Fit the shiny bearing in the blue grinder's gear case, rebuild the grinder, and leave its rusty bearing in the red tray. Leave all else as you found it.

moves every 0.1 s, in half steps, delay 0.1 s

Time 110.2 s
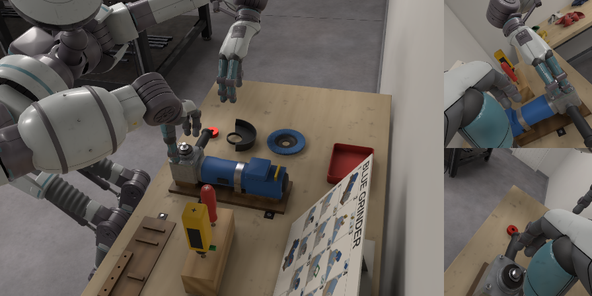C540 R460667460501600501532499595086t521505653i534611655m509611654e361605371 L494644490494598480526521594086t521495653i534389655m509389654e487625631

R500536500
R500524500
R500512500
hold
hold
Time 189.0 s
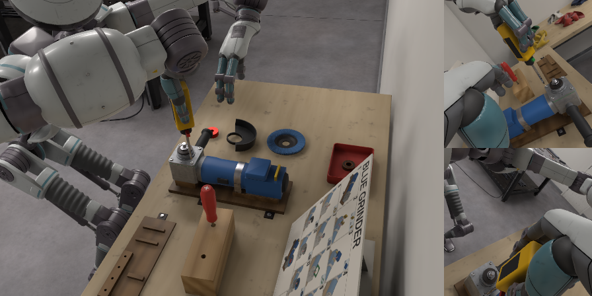C540 R464632451502600500482500598035t517529653i534583655m509586655e373591379 L494644490495598480526521594119t522535640i531350638m507353641e486623631

Lt500504495
hold
R499498497500502500500 L502504501t501494506i500501502m500502502
R493498477500520500500t507545483m499478491 L503524507505494503500t500490510i500505505m500506506
R489498455500540500500 L503548514510488506500t500488510i500508508m500509509
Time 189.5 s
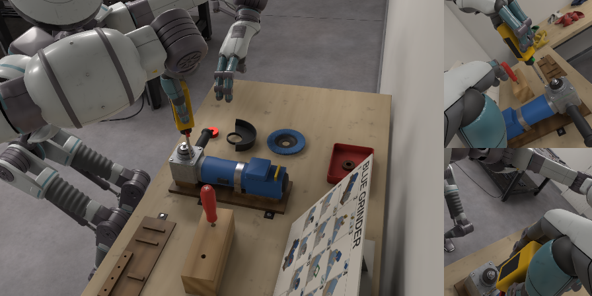C540 R464632451502600500483500598035t517529653i534583655m509586655e372591379 L495645490495598480526521594119t521544631i530341631m506340631e486623631

R483496434500556500500 L503570521513484509500t500490507i500511510m500511510e495508516
R481494426500564500500 L506588528518482509500t500490506i500511510m500511510e492508523
R484496425500566500500 L508596531519480512500i500512509m500512509e493514522
R487496428500566500500 L510596533519480512500t500495503i500507505m500506504e496514514
R492496428500566500500 L509582527515482510500t500497501i500506504m500506503
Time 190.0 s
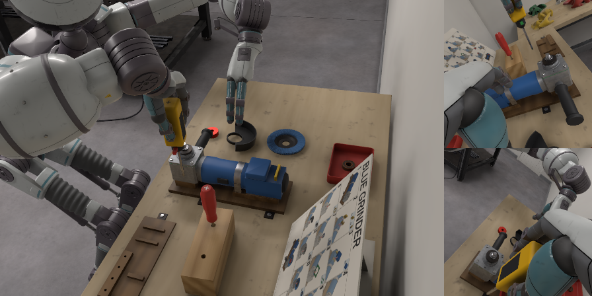C540 R460632434501600500533500594035t517529653i534583655m509587655e352601372 L496665496488599492510509599119t521527644i530355644m506355646e485626636

R497498427498566499500 L506560520512486508500t500498501i500504503m500504502
R504496427497566501500 L503528509507492504500t500497502
R508494429497566501500 L501510503t500496502i500508503m500504502
R517494430498566499500 Lt500504497i500501500m500500501
R523496431498568499500 Lt500501500
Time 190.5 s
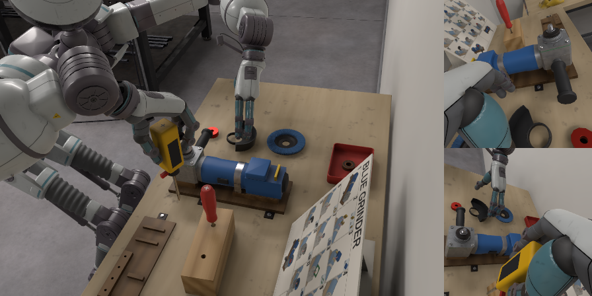C540 R460631414500600499582501557035t517529653i534583655m509587655e338613369 L497678501482598499499501600119t521522647i530363649m506362650e484629637

R530496431497568501500 Lt500492502i500503501m500502500
R534494432497566501500 Lt500476507i500514505m500508501
R538494434497566501500 Lt500503498i500499500m500499500
R538498434497566501500e516466508 Lt500507498
R531506444496556500500
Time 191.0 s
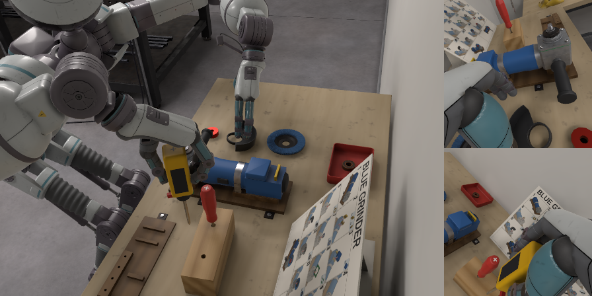C540 R468631395499600500600501497035t517529653i534583655m509587655e336610370 L497678501482598499499501600119t521510651i530372652m506367651e484629637

R525518457496544500500
R513528475497524501500
R504534493497508501500
R500522500
R500506500
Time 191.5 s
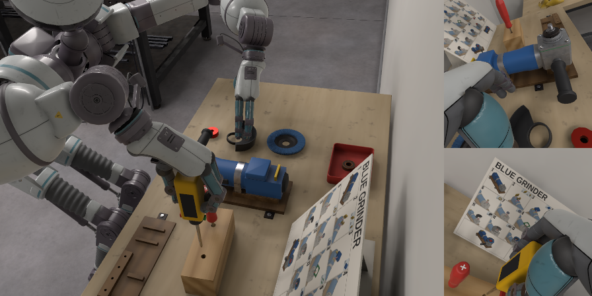C540 R474637385499600500594501465035t517529653i534583655m509587655e339607371 L497678501482598499499501600119t521521647i530363649m506362650e484629637

hold
hold
hold
hold
R499496502
hold
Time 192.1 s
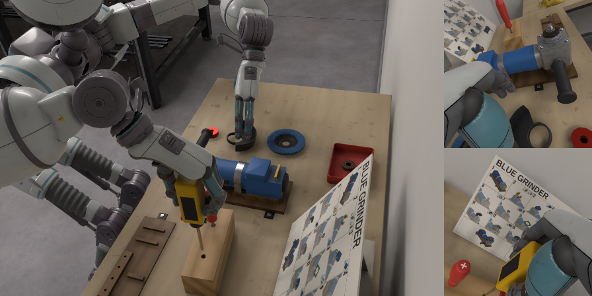C540 R474638385499600499594501465035t517529653i534583655m509587655e339608371 L497678501482598499499501600119t521521647i530363649m506361650e484629637

R499496502
hold
hold
R500508500
R498518499500502500500
R498524499
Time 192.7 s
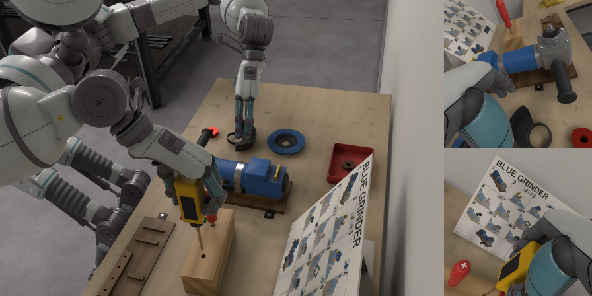C540 R474638385499600499594501465035t517529653i534583655m509587655e339608371 L497678501482598499499501600119t521521647i530363649m506361650e484629637

R498522499501502498500
R500518500
R500516500
hold
hold
